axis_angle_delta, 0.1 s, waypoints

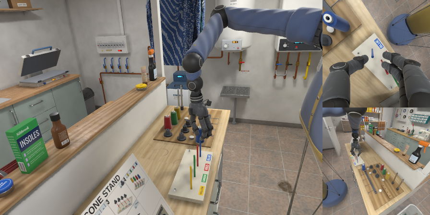R 568 -185 1026, -10 0 -99, -76 65 8, 37, tips 0 -33 179, 15 26 178, -15 26 178. Base. Camera 376 784 1600, 35 -85 -39, -94 -35 -7

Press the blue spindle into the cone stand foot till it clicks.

position: 1.0 -0.5 -3.0; rotation: 0.65 0.69 0.31 0.3; gripper: 3.1; thumb: 0.0 0.6 -0.2; index: 0.0 0.0 0.0; middle: 0.0 0.0 0.0
base: 0.0 0.0 0.0
